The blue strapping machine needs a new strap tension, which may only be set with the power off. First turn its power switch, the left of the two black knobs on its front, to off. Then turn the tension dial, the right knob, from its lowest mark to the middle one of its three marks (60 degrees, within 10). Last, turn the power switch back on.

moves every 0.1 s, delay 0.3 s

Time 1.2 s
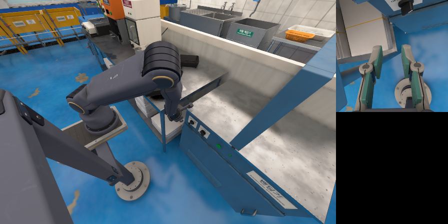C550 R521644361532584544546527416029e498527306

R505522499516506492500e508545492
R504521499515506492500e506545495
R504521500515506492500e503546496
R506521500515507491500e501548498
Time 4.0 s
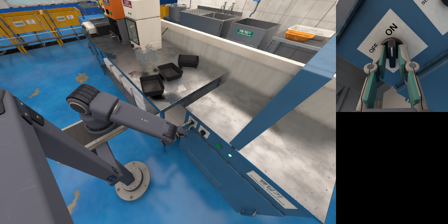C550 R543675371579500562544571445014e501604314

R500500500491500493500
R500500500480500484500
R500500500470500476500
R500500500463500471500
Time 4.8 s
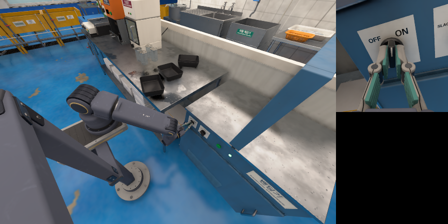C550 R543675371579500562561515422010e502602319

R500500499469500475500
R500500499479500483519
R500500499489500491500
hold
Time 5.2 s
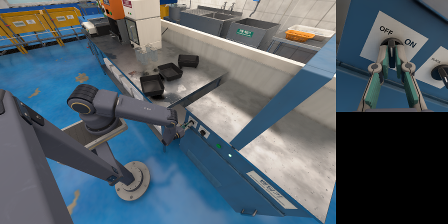C550 R543675371578500562551442436010e503601329

hold
R500500500500500500500
hold
hold
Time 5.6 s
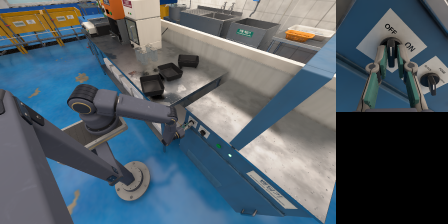C550 R543675371579500562543428446019e503601332

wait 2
R495500496
R489500491499500499500
R486500485498500498500
R486500481497500497500
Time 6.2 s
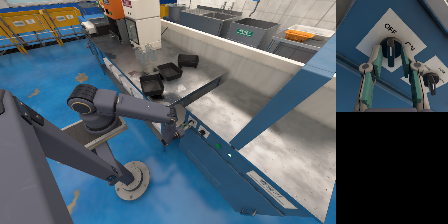C550 R542675371579500562543428446029e503601332

R492501478496500497500
R500501476496500497500
R507500475496500497500
R512500477496500496500
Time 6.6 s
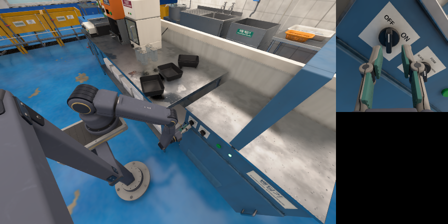C550 R537675364579500562541425449029e503601330

R515500479496500496500
R516500479496500497500
R517500480496501497500
R518500482496501497500
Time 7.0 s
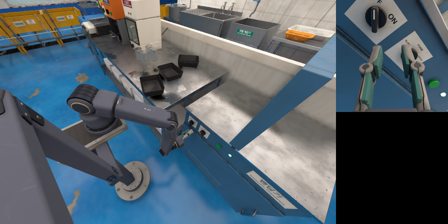C550 R540675353578500562537419454029e503601326

R519500486496501497500
R518500491497500497500
R510500496498500499500
hold
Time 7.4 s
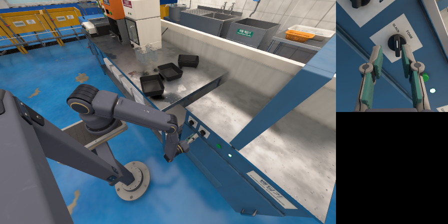C550 R548675345578500562533415459029e503602322

hold
hold
R508500506
R515501512
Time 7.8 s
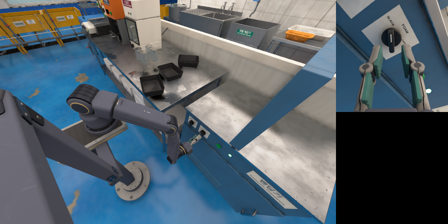C550 R552675343578500562531414461029e503602321

R516501513
R514500511500500500471
R510500508
R505500505
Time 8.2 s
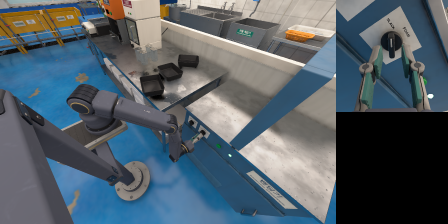C550 R556676347578500562531414460029e503602322

hold
hold
hold
hold
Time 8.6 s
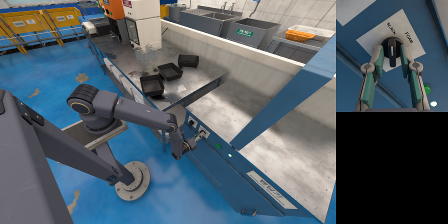C550 R560676350578500562531414461022e502603324

hold
hold
R500500500508500507500
R500500500517500514500
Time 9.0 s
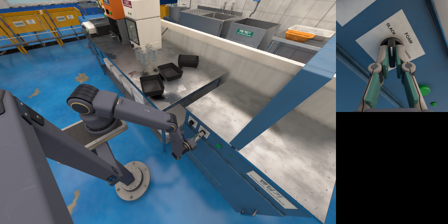C550 R560675350578500562531414461010e502602324

R500500500526500521500
R500500500533500526500
R500500500536500529500
R500500500535500528500e499499483
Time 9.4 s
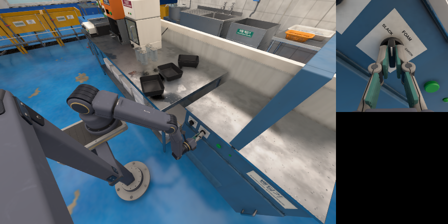C550 R560675350578500562542427446010e503602322

R500500500527500522500
R500500500518500515519
R500500500509500508500
R500500500503500503500
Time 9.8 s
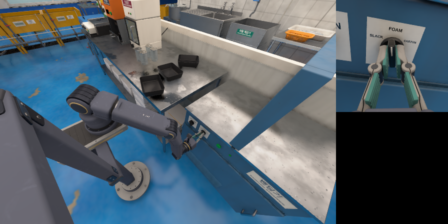C550 R560675350579500562561485422010e502602316

hold
hold
hold
hold
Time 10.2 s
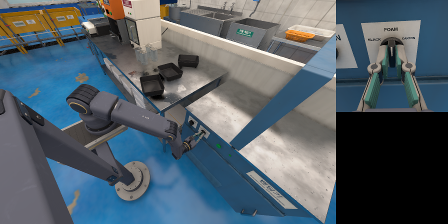C550 R560675350579500562562501421013e502602314

hold
hold
R495500496499500499500
R489500492497500498500
R482500490493500495500
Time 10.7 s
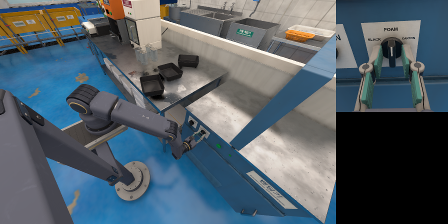C550 R560675350579500562562501421029e502602314

R477500491489500491500
R475500499488500489500
R475500509487500489500
R476500517487500489500
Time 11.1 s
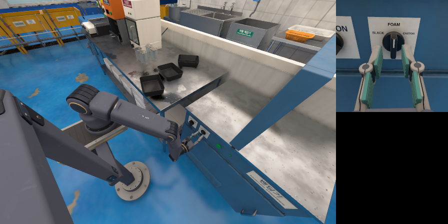C550 R554675346579501562561491422029e502601313

R478500520487500489500
R480500522487499489500
R482500523487499490500
R486501525487500490500
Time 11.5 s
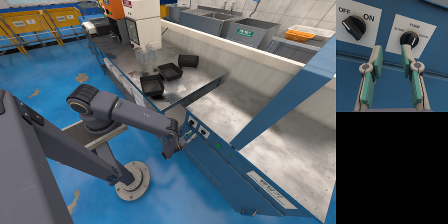C550 R543675351579500561558466426029e503601316

R491500526487500489500
R502500524487500490500
R512500520489500491500
R516500516493500494500
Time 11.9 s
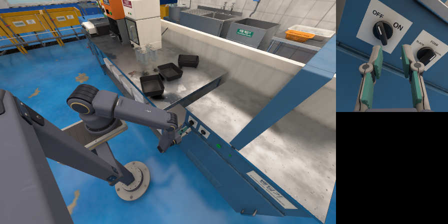C550 R536675360579500562552445434029e503601324

R515500513497500498471
R510500508
R505500504
hold
